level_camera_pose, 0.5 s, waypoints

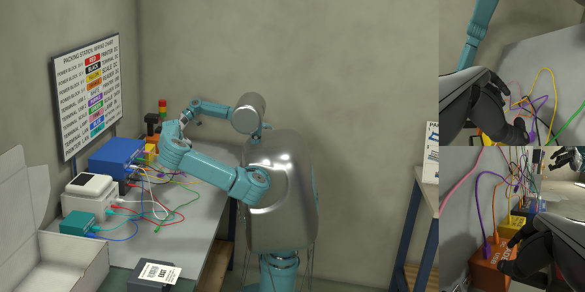R -233 894 2185, -75 67 2, -6 -5 -100, 16, tips 16 25 124, 16 69 126, 7 43 74. L -143 837 1797, -26 94 23, -59 3 -81, 31, tips 16 -15 109, 16 -79 112, 7 -43 75. Base. Camera 974, 2 40 92, 100 -4 0
R442724796425567502494495400016t500500500i500500500m500500500 L464709699474594523441503419031t500500500i500500500m500500500 B500500500

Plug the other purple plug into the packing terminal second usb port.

R442724796425567502494496400016m499500500 L471717665490597522413502451018t501492497i502513496
